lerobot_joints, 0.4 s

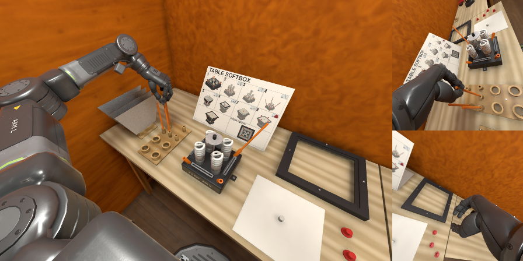R joints 103 61 -70 122 -106 102 -109, 426 -263 1141, 0 0 -100, 96 -27 0, 20, tips 15 29 124, 24 64 125, 6 64 125, -10 40 66, -21 40 59. L joints 96 72 -87 73 122 -81 -65, 473 441 1031, 0 0 -100, -41 91 0, 0, tips 15 -39 124, 24 -50 126, 6 -53 125, -10 -41 61, -21 -40 55. Torso joints 301. Base. Head 30 43. Camera 80 43 1394, 60 37 -71, 50 -86 -2
{"right_j1.pos": 103.0, "right_j2.pos": 60.6, "right_j3.pos": -70.4, "right_j4.pos": 122.3, "right_j5.pos": -106.3, "right_j6.pos": 102.2, "right_j7.pos": -109.0, "right_grip.pos": 21, "right_thumb_x.pos": 15.1, "right_thumb_y.pos": 29.3, "right_thumb_z.pos": 124.4, "right_index_x.pos": 23.7, "right_index_y.pos": 64.1, "right_index_z.pos": 125.4, "right_middle_x.pos": 6.3, "right_middle_y.pos": 64.2, "right_middle_z.pos": 125.0, "right_ring_x.pos": -10.2, "right_ring_y.pos": 40.3, "right_ring_z.pos": 65.8, "right_little_x.pos": -21.3, "right_little_y.pos": 39.5, "right_little_z.pos": 59.0, "left_j1.pos": 96.2, "left_j2.pos": 71.7, "left_j3.pos": -87.0, "left_j4.pos": 73.0, "left_j5.pos": 122.5, "left_j6.pos": -80.5, "left_j7.pos": -65.0, "left_grip.pos": 0, "left_thumb_x.pos": 14.6, "left_thumb_y.pos": -39.0, "left_thumb_z.pos": 124.4, "left_index_x.pos": 24.4, "left_index_y.pos": -49.8, "left_index_z.pos": 125.6, "left_middle_x.pos": 5.8, "left_middle_y.pos": -52.6, "left_middle_z.pos": 125.3, "left_ring_x.pos": -9.7, "left_ring_y.pos": -40.9, "left_ring_z.pos": 61.0, "left_little_x.pos": -21.2, "left_little_y.pos": -39.8, "left_little_z.pos": 55.4, "t1.pos": 300.6, "forward.pos": 0.0, "left.pos": 0.0, "turn_left.pos": 0.0, "pan.pos": 30.3, "tilt.pos": 43.4}

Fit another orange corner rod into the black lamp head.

{"right_j1.pos": 103.1, "right_j2.pos": 60.6, "right_j3.pos": -70.3, "right_j4.pos": 122.3, "right_j5.pos": -106.3, "right_j6.pos": 102.3, "right_j7.pos": -109.1, "right_grip.pos": 21, "right_thumb_x.pos": 15.0, "right_thumb_y.pos": 29.4, "right_thumb_z.pos": 124.4, "right_index_x.pos": 23.7, "right_index_y.pos": 64.2, "right_index_z.pos": 125.4, "right_middle_x.pos": 6.4, "right_middle_y.pos": 64.2, "right_middle_z.pos": 125.0, "right_ring_x.pos": -10.3, "right_ring_y.pos": 40.2, "right_ring_z.pos": 65.6, "right_little_x.pos": -21.7, "right_little_y.pos": 39.6, "right_little_z.pos": 58.2, "left_j1.pos": 104.8, "left_j2.pos": 69.3, "left_j3.pos": -82.9, "left_j4.pos": 82.3, "left_j5.pos": 121.0, "left_j6.pos": -91.9, "left_j7.pos": -56.1, "left_grip.pos": 0, "left_thumb_x.pos": 15.0, "left_thumb_y.pos": -43.3, "left_thumb_z.pos": 123.7, "left_index_x.pos": 23.4, "left_index_y.pos": -46.8, "left_index_z.pos": 124.9, "left_middle_x.pos": 5.8, "left_middle_y.pos": -50.7, "left_middle_z.pos": 124.5, "left_ring_x.pos": -9.8, "left_ring_y.pos": -41.1, "left_ring_z.pos": 60.9, "left_little_x.pos": -20.9, "left_little_y.pos": -39.7, "left_little_z.pos": 55.3, "t1.pos": 300.2, "forward.pos": 0.0, "left.pos": 0.0, "turn_left.pos": 0.0, "pan.pos": 30.3, "tilt.pos": 43.4}
